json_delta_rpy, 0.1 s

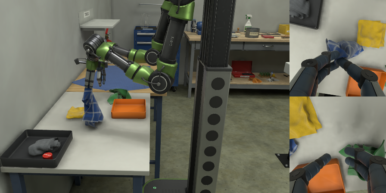R 501 -283 147, 1 0 -100, -9 -100 -1, 26, tips 0 -22 145, 12 21 147, -12 21 147. L 505 39 243, 20 0 -98, 10 -100 2, 0, tips 0 6 146, 12 -5 148, -12 -4 147. Base. Camera 221 1305 686, 0 -93 -37, -100 -1 1

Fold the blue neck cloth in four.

{"left": {"position": {"x": 7.3, "y": 2.4, "z": -7.2}, "rotation": {"roll": -0.2, "pitch": -0.4, "yaw": 1.2}}}
